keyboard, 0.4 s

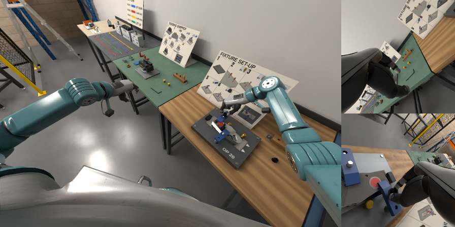R 299 483 387, 0 100 0, -93 0 36, 4, tips 15 34 124, 16 60 125, 7 45 63. L -188 383 419, 4 91 42, -65 34 -68, 24, tips 15 -20 124, 15 -74 125, 6 -44 74. Base. Camera 574, 0 78 62, 100 0 0

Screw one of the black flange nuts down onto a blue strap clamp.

R> f2 x4
